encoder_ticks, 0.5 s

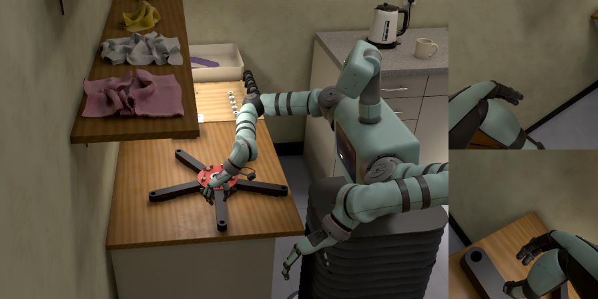R joints 74 48 -70 114 67 -91 103, 509 -72 93, 0 0 -100, 99 17 0, 35, tips 13 15 105, 20 63 105, 6 63 105. L joints 63 142 -57 125 -82 51 -172, 361 470 311, 0 0 -100, -98 -18 0, 81, tips 13 10 103, 18 -89 104, 3 -90 105. Torso joints 214. Base. Camera 629 1224 1123, -9 -84 -54, -99 11 0
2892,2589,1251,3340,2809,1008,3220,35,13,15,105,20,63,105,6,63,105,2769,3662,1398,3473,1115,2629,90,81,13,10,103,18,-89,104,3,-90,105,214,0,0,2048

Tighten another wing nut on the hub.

2840,2775,1294,3257,3069,1438,2312,20,13,23,104,20,56,105,5,55,105,2768,3661,1398,3472,1115,2629,90,81,13,10,103,18,-89,104,3,-89,105,214,0,0,2048
